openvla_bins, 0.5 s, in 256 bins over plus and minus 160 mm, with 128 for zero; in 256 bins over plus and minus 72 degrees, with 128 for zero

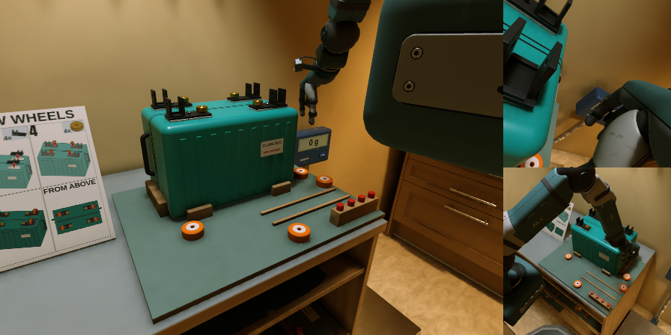R 155 -146 792, -2 90 43, -14 -43 89, 42, tips 15 8 125, 15 85 125, 6 43 74. Base. Camera 399, 1 -91 -41

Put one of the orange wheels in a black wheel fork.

133 199 175 128 121 114 110 128 128 128 128 128 128 128 128 128 128 128 128
